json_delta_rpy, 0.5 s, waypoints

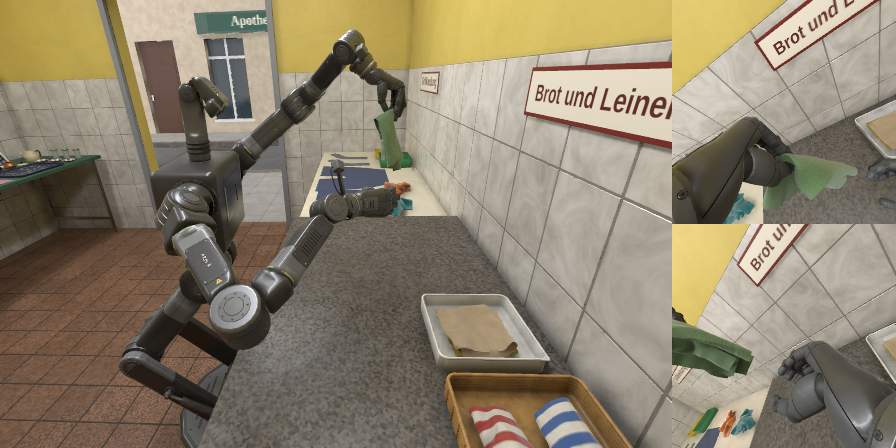R 522 -88 306, 24 96 -14, 97 -24 2, 30, tips 15 24 124, 21 69 126, 4 69 125, -13 70 122, -28 72 109. L 571 24 491, 9 -9 -99, -100 -3 -9, 0, tips 15 -38 125, 22 -52 126, 4 -52 126, -13 -47 122, -27 -49 109. Base. Camera 376 -971 604, 2 91 -41, 100 -3 -3

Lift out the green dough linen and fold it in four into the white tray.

{"right": {"position": {"x": 12.2, "y": -7.5, "z": 30.4}, "rotation": {"roll": 5.6, "pitch": -0.3, "yaw": -1.4}, "thumb": {"thumb_x": 0.1, "thumb_y": 0.0, "thumb_z": 0.0}, "little": {"little_x": 0.0, "little_y": 0.1, "little_z": 0.0}}, "left": {"position": {"x": -8.7, "y": -33.9, "z": 10.1}, "rotation": {"roll": -0.7, "pitch": -0.6, "yaw": -14.8}, "thumb": {"thumb_x": 5.3, "thumb_y": -36.3, "thumb_z": -18.7}, "index": {"index_x": -2.4, "index_y": 20.5, "index_z": -9.6}, "middle": {"middle_x": 0.9, "middle_y": 10.0, "middle_z": -5.7}, "ring": {"ring_x": 0.1, "ring_y": 0.4, "ring_z": -0.2}, "little": {"little_x": 0.1, "little_y": 0.0, "little_z": 0.0}}}
